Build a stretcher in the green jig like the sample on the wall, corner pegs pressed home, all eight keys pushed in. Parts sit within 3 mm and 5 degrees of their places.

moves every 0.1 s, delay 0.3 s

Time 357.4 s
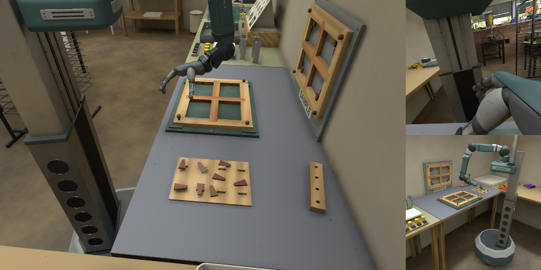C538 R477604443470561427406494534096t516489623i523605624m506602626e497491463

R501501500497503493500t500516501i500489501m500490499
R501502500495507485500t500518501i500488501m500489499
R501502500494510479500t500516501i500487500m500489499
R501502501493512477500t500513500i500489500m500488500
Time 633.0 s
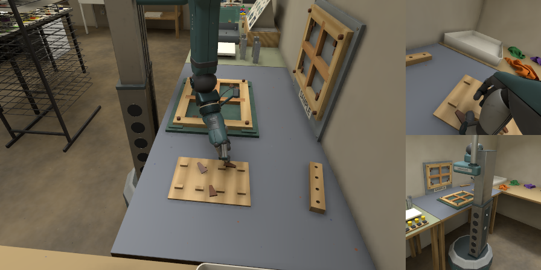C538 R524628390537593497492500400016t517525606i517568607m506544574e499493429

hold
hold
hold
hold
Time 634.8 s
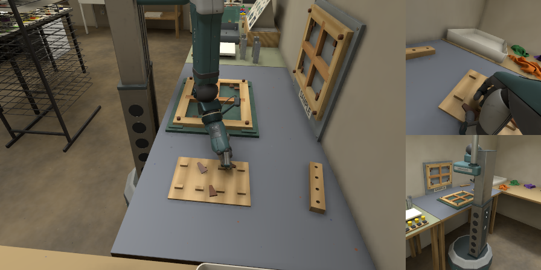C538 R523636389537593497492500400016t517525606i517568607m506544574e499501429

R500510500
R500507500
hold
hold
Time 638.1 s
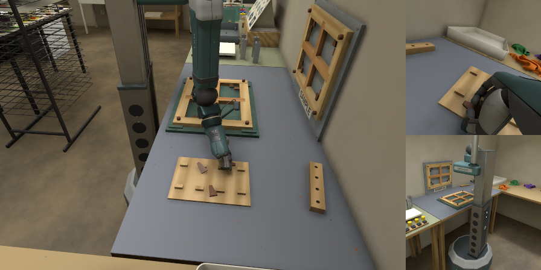C538 R523638389537593497492500400005t518531607i518557609m507544565e499503429

R500498500m500501499
R500500501
hold
R503497506500499500500
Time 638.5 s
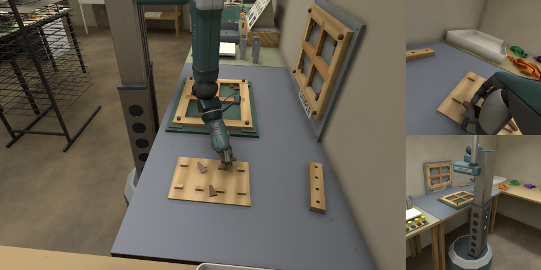C538 R523634389537593497492500400005t518531607i518557609m507544563e499499429

R507492517500497500500
R513490533500495500500
R519493548500493499500
R523496557500491498500
R524497560501490498500
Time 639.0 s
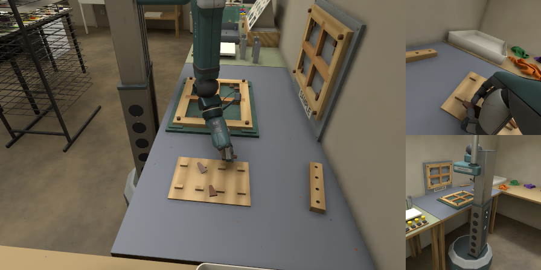C538 R525632394537593498495500400005t518531607i518557609m507545563e502496430

R525497560501489498500
R525497560501488498500
R522498553501489498500
R517499541501491499500
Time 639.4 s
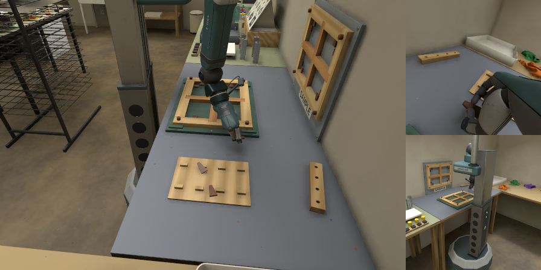C538 R534630417539592503508500400005t518531607i518557609m507545563e515495437

R511499526500494499500
R506500512500497499500
hold
hold
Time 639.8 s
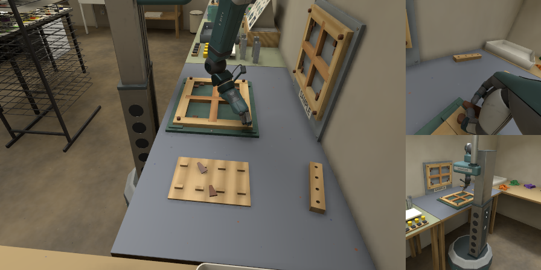C538 R542629435540591509522501402005t518531607i518557609m507545563e524496444

hold
Rt498503497i501492495
hold
R500502500
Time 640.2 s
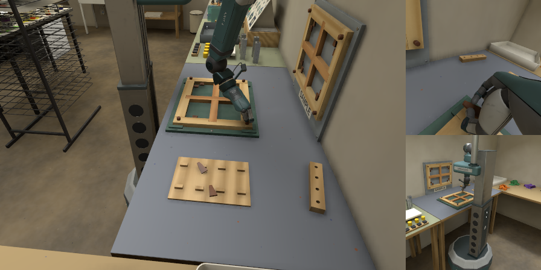C538 R544629438541591510524500403005t518531607i518557609m507545563e526496446

R500505499
R500507499
R500506500t500501498i502493496
Rt499500499i501495497
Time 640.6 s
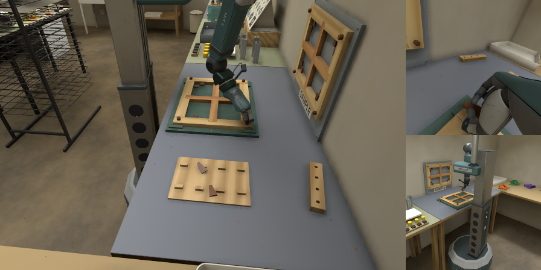C538 R544629438541591510524500403005t517531607i518557609m507545563e526497446

Rt500499498m500500502
Rt500500499
Rm500499503
Ri501497499
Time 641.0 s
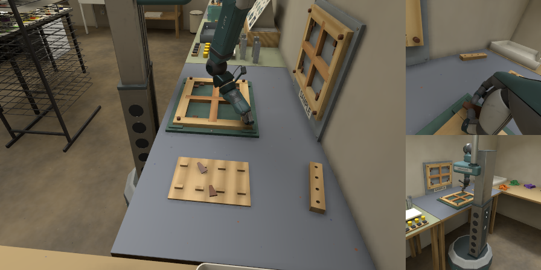C538 R544631438541591510524500403006t516530607i519556608m507545563e526499446

Rt500501500i500499500m500500499
Rt500499500i500502500
Rt499496501i499504500
Rt499494500i499506500
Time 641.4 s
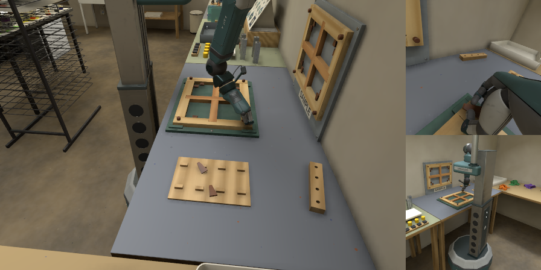C538 R544631438541591510524500403006t517529607i519556608m507544566e526499446

Rt499493501i498513500m500499504
Rt501498499m500499507
Rm500499507
Rm500500506
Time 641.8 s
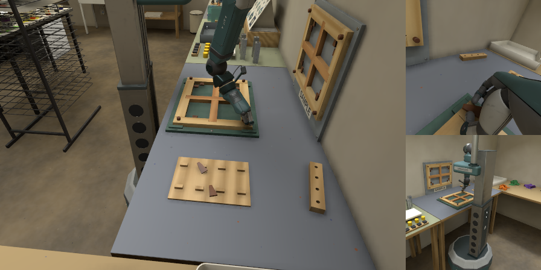C538 R544631438541591510524500403015t516524607i518562608m507544565e526499446

hold
R500499500m500500503
R499495501
R499489502
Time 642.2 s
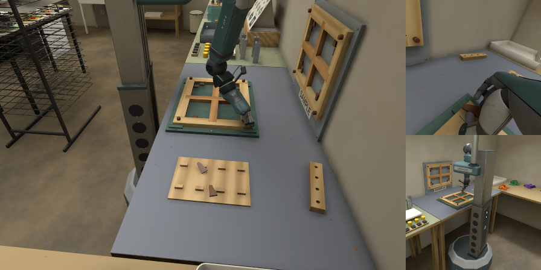C538 R544631438541591510524500403018t517524606i517570608m507543573e526499446

R499486502
R500485501
R500491501
hold
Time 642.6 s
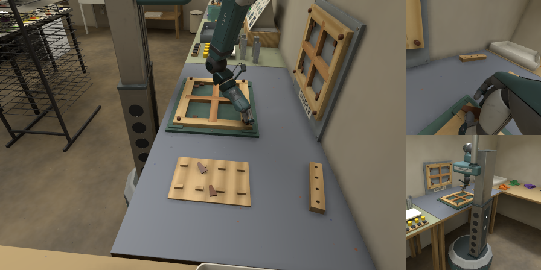C538 R543628439541591510524500403018t517524606i517570608m507543574e526495446

hold
R500500500
hold
Rt500498504i499503505
Rt501489513i498514514
Rt501476517i498527516
Rt499470512i500530509
